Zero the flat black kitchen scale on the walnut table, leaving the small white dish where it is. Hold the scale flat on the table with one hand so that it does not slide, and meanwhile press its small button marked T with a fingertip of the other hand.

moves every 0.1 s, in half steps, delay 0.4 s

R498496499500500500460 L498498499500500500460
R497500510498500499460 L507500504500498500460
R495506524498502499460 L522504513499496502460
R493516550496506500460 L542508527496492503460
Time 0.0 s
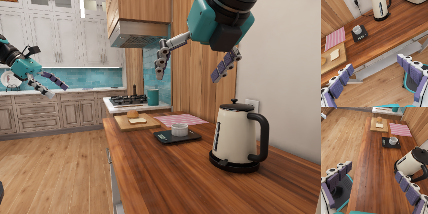C511 R514505348476565572597508525116e449405283 L405519420572567516510513401116e358407339

R491524573493508501460 L562514542494488504460
R488530597489510499460 L580520555494486504460
R487536612487510498460 L592524561494484504463
R486540618487512498473 L600528565493482505500
R486540620487512498500 L601530566493480505500
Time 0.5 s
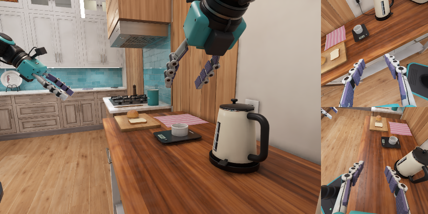C511 R514507353477566571597508523059e450405283 L410520423571568518513512402049e359408341

R486542620487512498500 L603530566493480505500
R486544620487512498500 L601532566493480505500
R486546620489514499500 L601532566493480505500
R486548620489514499500 L601536567493480505500
R486550620487512498500 L601536567494480504500
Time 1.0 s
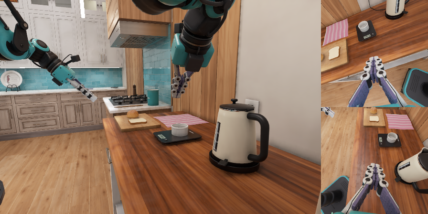C511 R511516378483573566598509514000e456407291 L431527437566572522525506403000e367412353

R486550620487512498500 L599540566496480504500
R486554618487512498500 L598542564495480506500
R487556616488512496500 L598544564493480505500
R488560615487512498500 L598548564493480505500
R489564613487512498500 L596552563493482505500
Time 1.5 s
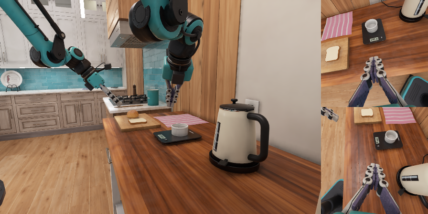C511 R508527405490580559599510504000e463412307 L453535453559576527539502408000e380422364

R488568610487512498500 L592558561493482505500
R488574606487512498500 L589562559493480505500
R491574596492510498500 L580564555496484504500
R493574581495508497500 L570564548499490502500
R494564562498504499500 L556558536500494500500
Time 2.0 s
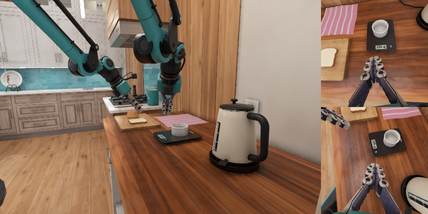C511 R506541431495585552599508495000e467423327 L475546467551581530551499414000e394437375

R494554544 L539548526
R497536525 L522532513
L510514507
hold
hold
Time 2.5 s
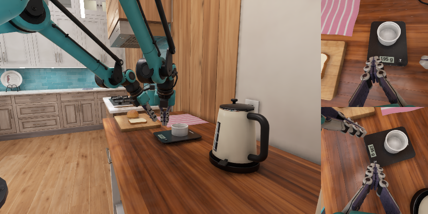C511 R504558450499588547599507489000e469440344 L492561478546583531559497419000e406459383

L496496498
hold
hold
hold
R496492498 L496492498
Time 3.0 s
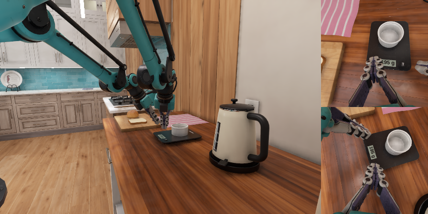C511 R504561452499588547599507488000e470445348 L494564480546583532559498419000e408466384

hold
hold
L496496498
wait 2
R502504505 L504520506504500497500
R507510512 L507544512509498495500
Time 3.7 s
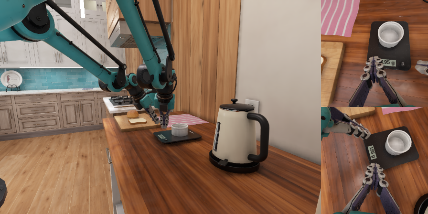C511 R503561452499588547599507488000e470445348 L494564480546583532559498419000e408465384

R511520519 L511562519512496495500
R510526521 L511562519512496495500
R506530514 L507546512
R502532510 L504530506
R499534506 L500516500
R497538505 L498510499
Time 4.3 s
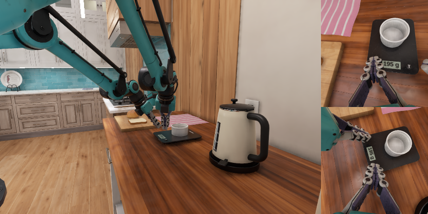C511 R505564455499588547599507489000e470447349 L495572482548580536560500420000e409471385

R497534505
R497530505 L498504499
R498524504
R498518504
R499514502
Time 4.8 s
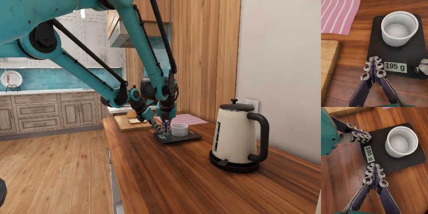C511 R506572457499588547599507489000e472454353 L496578484549579538561501421000e410478386

R499510502
R498506499
R498502499
R499494497
R498484495
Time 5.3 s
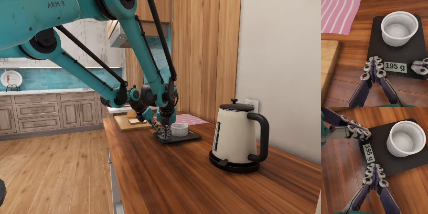C511 R505577458499588547599507488000e472459355 L496578484549578538561501421000e410478386

R498466490
R499446484500500500540
R500426473500500500540
R499414462500500500540
R499406448500500500540
R499406439500500500540
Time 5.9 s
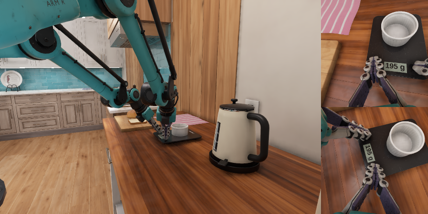C511 R505575458499588547599507489000e472458354 L496578484549578538561501421000e410478386

R498414437500500500540
R497428438500500500540
R497446447500500500540
R499460457500500500527
R500476473
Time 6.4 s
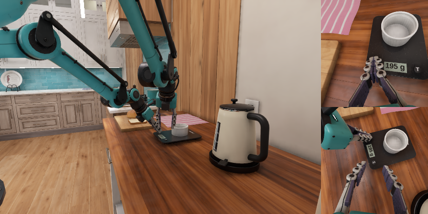C511 R506557449499588547599507488054e470441345 L496578484549578538561501421000e410478386

hold
hold
hold
hold
hold
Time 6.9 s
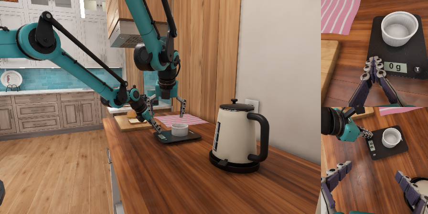C511 R506546438499588547599507488116e468430335 L496578484549578538561501421000e410479386

L496486496
L490464493
L480432486
L469408476500500500540
L455394464500500500540
L443392457500500500540
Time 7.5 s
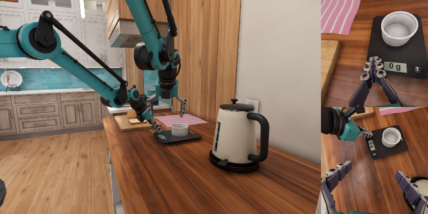C511 R506546438499588547599507488116e468430335 L496577484548579538561501421000e410478386

L438402454500500500540
L438416454500500500540
L447436458500500500540
L456454467500500500540
L472472480500500500540
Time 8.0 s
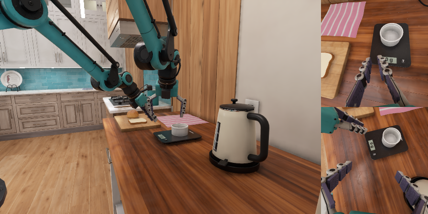C511 R506546437499588547599507489116e467429335 L488557477548579538561501421032e405457382

hold
hold
hold
hold
hold
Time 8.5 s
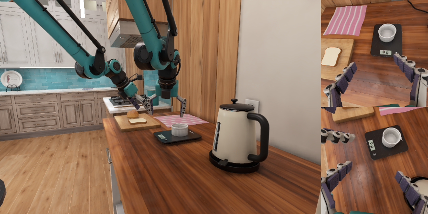C511 R506546437499588547599507488116e467429335 L478546470548578539561501421113e398440375

hold
hold
hold
hold
hold
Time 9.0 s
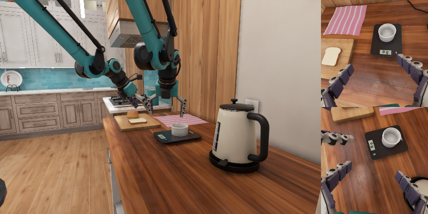C511 R506546437499588547599507488116e467429335 L478546470548579539561501421116e398440375

hold
hold
hold
hold
hold
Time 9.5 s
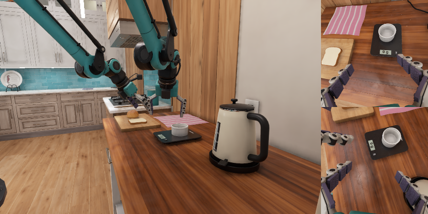C511 R506546437499588547599507488116e467429335 L478546470548579539561501421116e398440375

done
